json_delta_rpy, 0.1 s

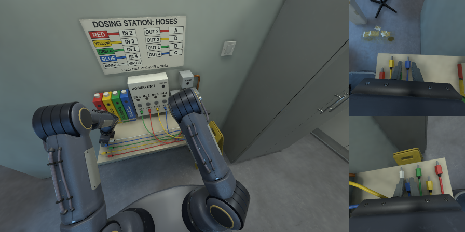R 534 -347 40, 21 -53 -82, -97 0 -25, 15. L 528 320 55, 2 50 -87, 100 -5 0, 25. Base. Camera 51 -19 706, 66 -17 -73, -25 -97 0

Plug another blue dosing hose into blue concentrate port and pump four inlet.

{"right": {"position": {"x": -0.3, "y": 3.1, "z": -0.7}, "grip": 0.22}, "left": {"position": {"x": 0.8, "y": 1.9, "z": -4.2}, "rotation": {"roll": 0.0, "pitch": 0.0, "yaw": 0.7}}}
